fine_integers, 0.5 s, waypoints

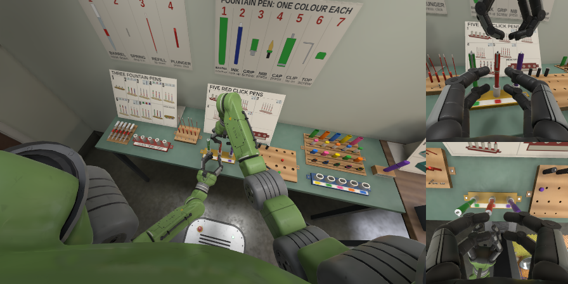R 517 51 164, 0 1 -100, 4 -100 -1, 21, tips 18 -19 131, 18 18 131, -18 18 131, -18 -19 131. L 447 83 98, 99 -15 -2, -15 -99 0, 25, tips 18 20 147, 18 -21 146, -18 -20 146, -18 21 147. Base. Camera 99 17 838, 51 11 -86, 22 -98 0
51680,5142,16442,-31330,-660,-78,2108,1834,-1870,13066,1842,1837,13055,-1842,1848,13076,-1842,-1858,13064,44695,8285,9838,21616,-1613,21267,2500,1816,2036,14693,1842,-2065,14640,-1842,-2045,14648,-1842,2051,14661,0,0,0

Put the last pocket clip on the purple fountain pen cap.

57952,-13689,14043,-31055,-4350,-25,2116,1835,-1863,13066,1842,1790,12983,-1842,1801,13070,-1842,-1867,13057,44703,8225,9837,21629,-1620,21270,2354,1817,2034,14698,1842,-2076,14635,-1842,-2033,14653,-1842,2040,14666,-1,5,-1
